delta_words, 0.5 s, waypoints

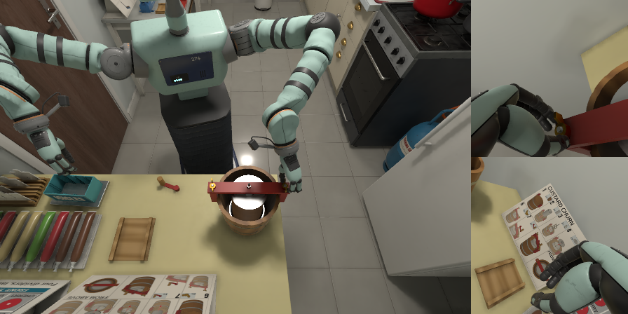R -454 516 307, 1 100 0, 42 0 -91, 17, tips 13 25 104, 18 54 105, 4 54 105. L 141 599 285, 1 100 1, -47 0 88, 19, tips 15 -24 105, 18 -55 105, 3 -54 105. Base. Camera 1608, -1 84 54, 100 2 0

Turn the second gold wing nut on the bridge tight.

R right 0 open 1t500500500i500499500m500499500 L right 2 near 2 cw 37 close 3t495498499i500503500m501500500 B500500500
